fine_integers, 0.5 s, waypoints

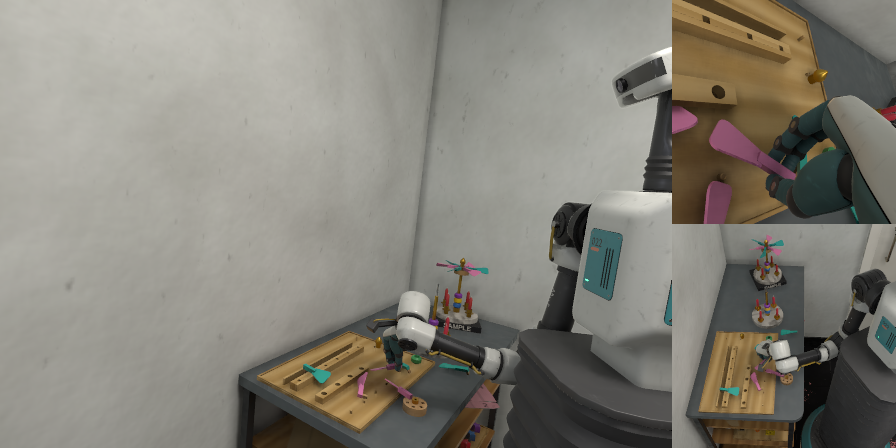R 348 -350 54, -18 -7 -98, 35 -94 0, 6, tips 15 37 124, 24 58 125, 7 58 125, -10 41 57, -22 42 51. Base. Camera 471 679 545, 7 -99 -12, -99 -9 9
34848,-35036,5367,30428,5466,-3029,620,1542,3694,12384,2358,5799,12477,656,5828,12464,-972,4145,5679,-2196,4172,5103,0,0,0

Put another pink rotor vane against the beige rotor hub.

35579,-34219,7523,28566,11151,-2485,0,1609,4440,12167,2321,5411,12403,625,5434,12299,-1073,4234,5589,-2138,4097,5143,0,4,-5
